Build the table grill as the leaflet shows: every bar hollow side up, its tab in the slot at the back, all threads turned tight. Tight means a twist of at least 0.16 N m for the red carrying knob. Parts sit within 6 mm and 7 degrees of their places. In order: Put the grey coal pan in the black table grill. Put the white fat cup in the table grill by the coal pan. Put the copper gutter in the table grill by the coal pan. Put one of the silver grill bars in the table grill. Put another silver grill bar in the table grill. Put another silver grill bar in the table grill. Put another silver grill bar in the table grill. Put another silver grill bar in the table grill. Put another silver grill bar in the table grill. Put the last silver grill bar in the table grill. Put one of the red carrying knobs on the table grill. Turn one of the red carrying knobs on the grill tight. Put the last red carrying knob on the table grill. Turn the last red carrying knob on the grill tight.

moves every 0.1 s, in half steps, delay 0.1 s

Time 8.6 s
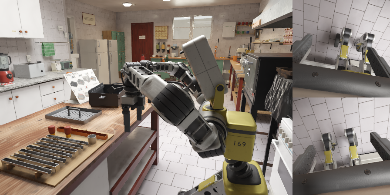C516 R500585508500600500533500595110e552542556 L487580431500600500532500595110e516537366

hold
R500496500 L500498500
R500488500e500490500 L500490500e500490500
R500478500e500476500 L500478500e500476500
R500468500e500466500 L500468500e500466500
R500460500e500462500 L500460500e500460500
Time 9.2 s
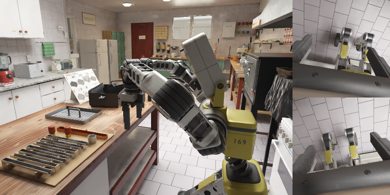C516 R500580508500600500533500595110e552537556 L487575431500600500532500595110e516533366

R500452500e501458498 L500450500e501456503
R500450500e499456497 L500448500e501456503
R500454500e501458498 L500454500e500458500
R500460500e500460500 L500460500e500458500
R500460500e500460500 L500460500e500458500
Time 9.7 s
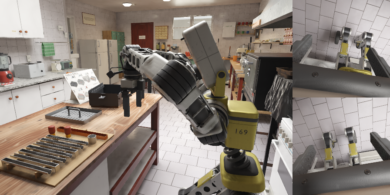C516 R500567508500600500533500595110e552526556 L487562431500600500532500595110e517521367

R500458500e500458500 L500458500e500458500
R500460500e500458500 L500460500e500460500
R500460500e500460500 L500460500e500460500
R500462500e500460500 L500462500e500460500
R500460500e500460500 L500460500e500460500
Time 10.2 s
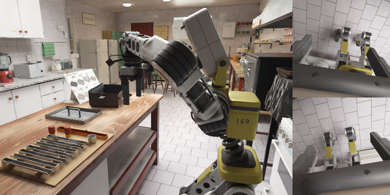C516 R500557508500600500533500595110e552517556 L487552431500600500532500595110e517512367

R500462500e500460500 L500462500e500460500
R500462500e500460500 L500462500e500460500
R500462500e500460500 L500462500e500460500
R500458500e500460500 L500458500e500460500
R500460500e500460500 L500460500e498460499
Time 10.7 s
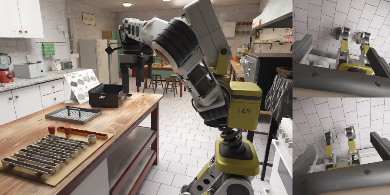C516 R500545508500600500533500595110e552504556 L487540431500600500532500595110e517499367

R500460500e500460500 L500460500e498460499
R500460500e500460500 L500460500e500460500
R500460500e500460500 L500460500e500460500
R500466500e499462502 L500466500e498460499
R500476500e498466504 L500476500e497466497
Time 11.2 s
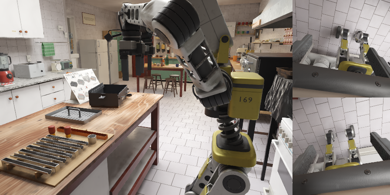C516 R500535508500600500533500595110e552493556 L487530431500600500532500595110e517488367

R500488500 L500488500
hold
hold
hold
hold
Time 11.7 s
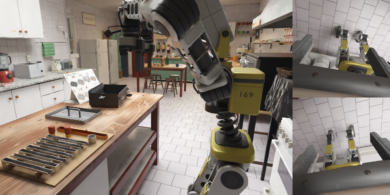C516 R500533508500600500533500595110e552490556 L487528431500600500532500595110e516486366

hold
R500516533501508503460
R501532569501514503460
R504546597501520503467
R502552609502524505500e548534558
R502556614504524506500e553534553
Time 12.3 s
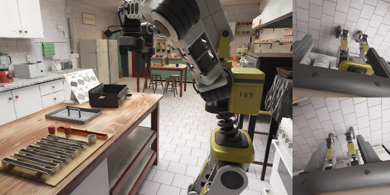C516 R500539521498600501541500591060e557495564 L487528431500600500532500595110e516486366

R504554614504524506500e551538548
R503556616505524504500e547542542
R503556616505526504500e545542536
R503556616505526504500e541540530
R503554616505524504500e537538526
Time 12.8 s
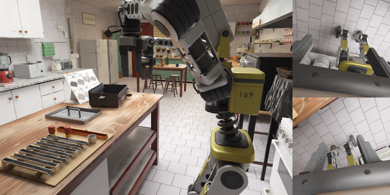C516 R501556555493600505563500577060e573508578 L487528431500600500532500595110e516486366

R504554614505524504500e530536521
R503554616505526504500e526532516
R503556616505524504500e518530513
R503556616506524505500e511526510
R504554614507526503500
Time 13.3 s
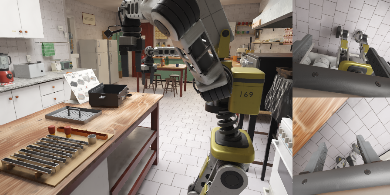C516 R501571587492599510579500561060e579517583 L487528431500600500532500595110e516485366

R504554614505524503500
R502554615505524503500
R503552612507524503500
R502544596507520503500
R501534573505516504500
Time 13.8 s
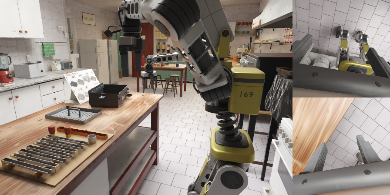C516 R503585615493598517590499543060e575522583 L487528431500600500532500595110e516485366

R497518540
R497506512502502501500
hold
R498498499
hold
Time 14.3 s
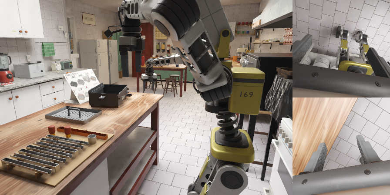C516 R503590625493598520593500536060e571525582 L487528431500600500532500595110e516485366

hold
B500500494
B500500484
B500500473
R502500501 B500500463
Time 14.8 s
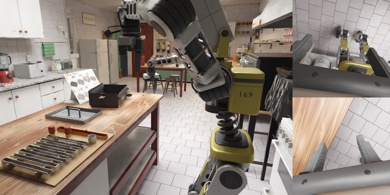C516 R510590628494598520595500532060e577525583 L486528436500600500537500593110e512485369

R502500501 L499500502 B500500453
R504500502500502500500 B500500444
B500500436
B500500431
L502500501 B500500426
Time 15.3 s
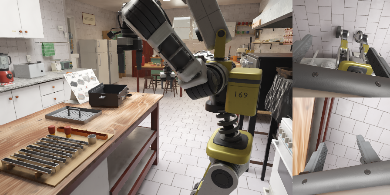C516 R551590641498598521600500510060e605525582 L484528458500600500556500583110e496485388

R500500500 B500500423
B500500421
B500500422
L500500500 B500500424
B500500427
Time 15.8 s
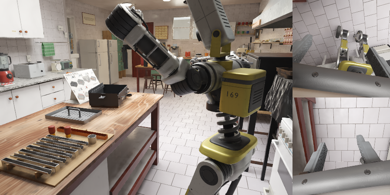C516 R606590643504598521598500481060e641525571 L490528487500600500578500563110e480485417

B500500432
B500500439
B500500447
R498500499 L498500499 B500500456
B500500466
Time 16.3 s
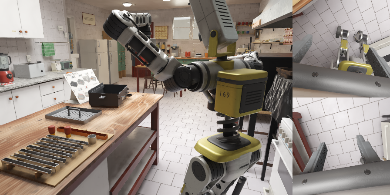C516 R647590634508598519592500460060e665525556 L499528507500600500589500545110e474485441

R497500501 B500500476
L499500497 B500500487
R496500500500498500500 B502500496
B509500501
R499500502500500500500 B519500501
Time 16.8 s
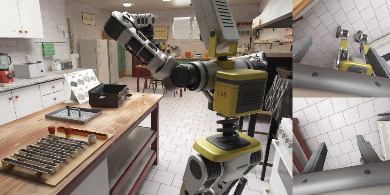C516 R654589632509598519590500456060e669525553 L501528512500600500591500541110e473485447

B530500500
B539500499
B547500499
B554500499
B560500499
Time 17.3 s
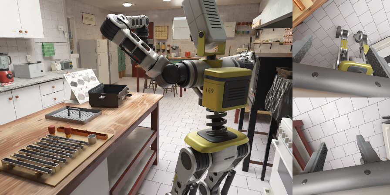C516 R645590652509598519590500456060e660525574 L492528532500600500591500540110e464485467

B564500500
B566500500
B567500499
B567500499
B566500500
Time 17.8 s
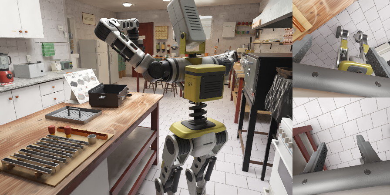C516 R631590685509598519590500456060e646525606 L478528566500600500592500540110e450485500

B563500500
B558500499
B551500499
B543500500
B535500500
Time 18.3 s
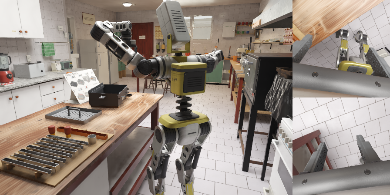C516 R619590713509598519590500456060e634525634 L466528594500600500592500540110e438485528

B526500500
B516500500
B507500500
B501500503
B499500509
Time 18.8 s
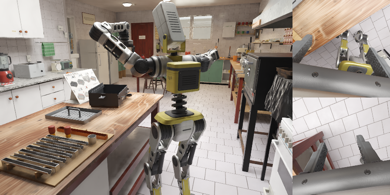C516 R616590720509598519590500456060e630525641 L463528600500600500592500540110e434485535

B500500516
B501500522
R497500501 L497500501 B501500528
L498500499 B500500535
B500500541
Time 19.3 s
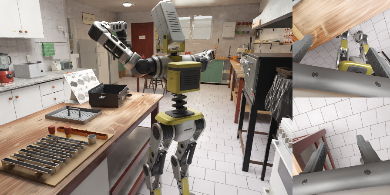C516 R599590726507598520593500464060e621525649 L458528593500600500587500549110e436485525

R498500499 B500500546
B500500552
B500500557
R498498499 L499500497 B500500562
B500500566
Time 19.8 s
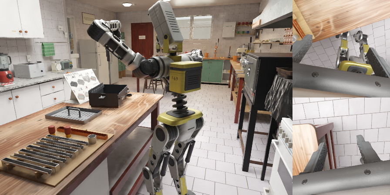C516 R561590733503598521599500484060e598525662 L450528573500600500576500565110e442486503

B500500570
B500500573
R499500502 B500500576
B500500579
B500500581
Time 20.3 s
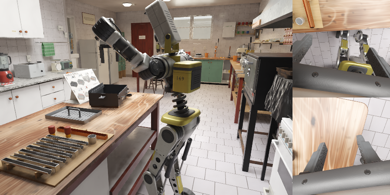C516 R513590730498598521600500509060e571525670 L445528548500600500557500582110e454486480

B500500583
R501500498 B500500584
B500500585
B500500585
B500500584
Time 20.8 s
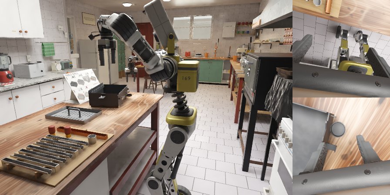C516 R457590710492598519592500540060e530525671 L449528516500600500529500596110e478486455

B500500583
B500500582
B500500580
B500500578
B500500575
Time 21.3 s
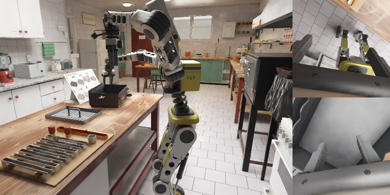C516 R406590671486598515573500568060e485525657 L464528485500600500495500600110e515486436

B500500571
B500500567
B500500563
B500500559
R501500503 B500500554
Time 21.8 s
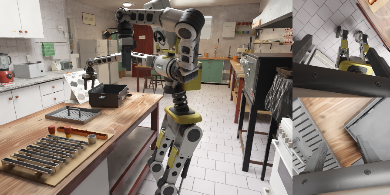C516 R379590632483598511554500584060e459525638 L481528467500600500470500595110e543486432

B500500549
B500500543
L499500502 B500500537
B500500531
B500500525
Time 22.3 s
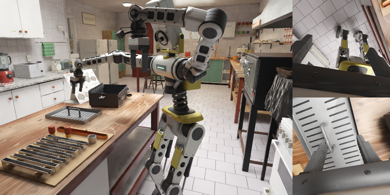C516 R368590607481598509541500591060e447525626 L493528458500600500457500590110e558486432

R501500503 B500500518
L497500501 B500500512
hold
hold
hold
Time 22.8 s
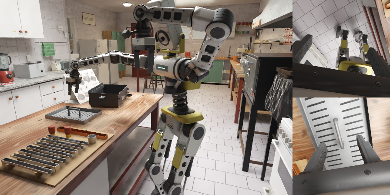C516 R365590598481598508537500593060e443525620 L497528456500600500452500588110e565485433

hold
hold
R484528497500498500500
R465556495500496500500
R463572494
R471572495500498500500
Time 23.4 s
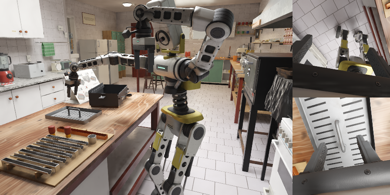C516 R361597598481598507535500594060e439531612 L497528456500600500452500588110e565485433

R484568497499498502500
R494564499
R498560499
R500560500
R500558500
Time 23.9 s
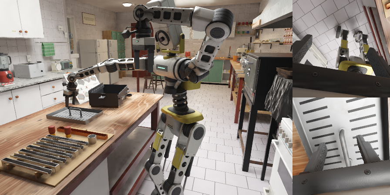C516 R358615597480598507534500594060e437542604 L497528456500600500452500588110e565485433

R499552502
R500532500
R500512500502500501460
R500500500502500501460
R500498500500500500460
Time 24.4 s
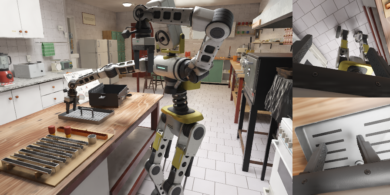C516 R358624597480598507534500594053e437548600 L497528456500600500452500588110e565485433

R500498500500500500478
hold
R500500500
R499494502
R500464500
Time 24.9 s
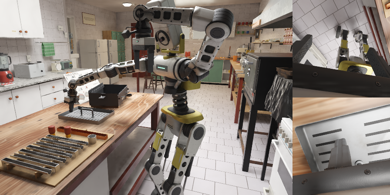C516 R358624597480598507534500594000e437547601 L497528456500600500452500588110e565485433

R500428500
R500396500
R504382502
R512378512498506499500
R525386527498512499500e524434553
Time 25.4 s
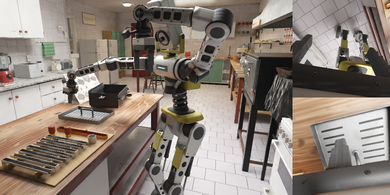C516 R358603597479598507534500594000e438534609 L497528456500600500452500588110e565485433

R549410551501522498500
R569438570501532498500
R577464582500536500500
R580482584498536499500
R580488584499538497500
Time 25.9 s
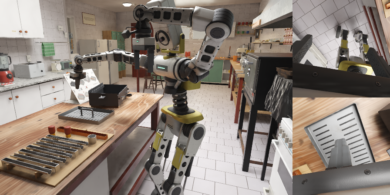C516 R374581614482598512557501582000e453524635 L497528456500600500452500588110e565485433

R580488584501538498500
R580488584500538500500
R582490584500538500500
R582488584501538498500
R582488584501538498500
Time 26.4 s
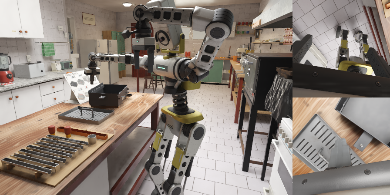C516 R394578634486598516580502560000e469533650 L497528456500600500452500588110e565485433

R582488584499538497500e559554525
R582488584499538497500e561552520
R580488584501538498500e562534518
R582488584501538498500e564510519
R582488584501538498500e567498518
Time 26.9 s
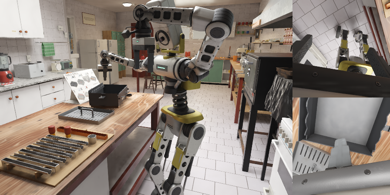C516 R418574659493598520597501526000e490547658 L497528456500600500452500588110e565485433

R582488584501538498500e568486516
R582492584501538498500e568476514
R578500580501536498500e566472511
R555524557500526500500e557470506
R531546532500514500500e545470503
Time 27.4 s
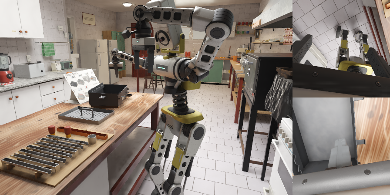C516 R439573681501598520600501492000e508541661 L497528456500600500452500588110e565485433

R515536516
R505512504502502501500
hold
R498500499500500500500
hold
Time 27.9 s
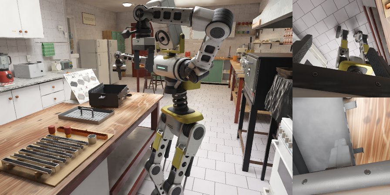C516 R442579683502598521599501488000e511539661 L497528456500600500452500588110e565485433

hold
R479508468500486500540e493484501
R458516434500470500540e484478501
R442524407501460498540e467488500
R434526395500454500527e453500498
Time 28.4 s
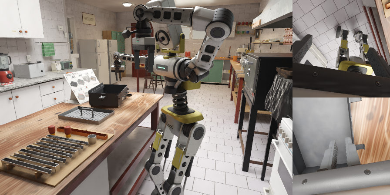C516 R436581674499598521600501502042e506536662 L497528456500600500452500588110e565485433

R430528388500452500500e443500495
R430528388500452500500e434500491
R430528388500452500500
R429526388499452502500
R431528387498452499500
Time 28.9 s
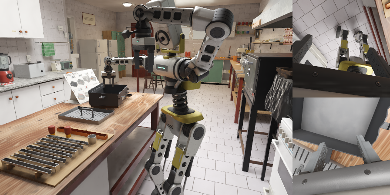C516 R417589644490598519589500546060e487535658 L497528456500600500452500588110e565485433

R431528387498452499500
R431528387500452500500
R431526387499452502500
R433526387499452502500
R434526390500452500500
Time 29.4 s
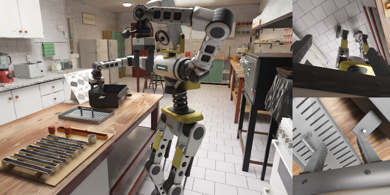C516 R398597613483598512560500580060e463535646 L497528456500600500452500588110e565485433

R443522405500460500500
R455518426499468502500e452500451 Le502500501
R476510460499482502500
R492500490
hold
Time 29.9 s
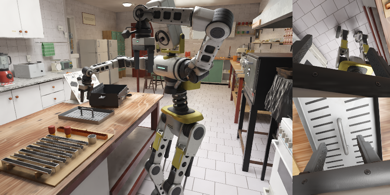C516 R387601593481598508535500594060e452536635 L497528456500600500452500588110e565485433

hold
R500500500
hold
R502518501
R503550503
R503572503500498500500
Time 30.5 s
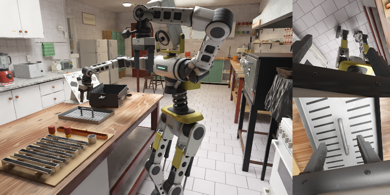C516 R387603594480598507535500594060e452536635 L497528456500600500452500588110e565485433

R502574501
R500568500
R500562500
R500546500
R502522501
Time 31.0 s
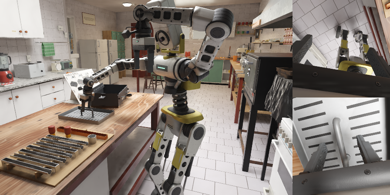C516 R387623594480598507534500594060e450542632 L497528456500600500452500588110e565485433

R502504501500500500460
R500500500500500500460
R500500500500500500460
R500500500500500500480
hold
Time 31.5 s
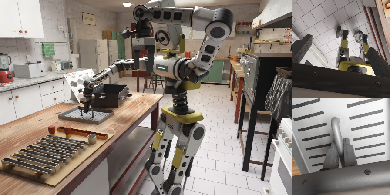C516 R387624594480598507534500594012e450542632 L497528456500600500452500588110e565485433

hold
R500480500
R500444500
R497400497
R499368497
R501360498
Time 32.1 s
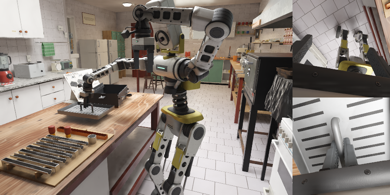C516 R388611594481598507534499594012e451540634 L497528456500600500452500588110e565485433

R500360500
R510378516499508502500
R527406546499522502500
R542442570499532502500
R550470583500534500500
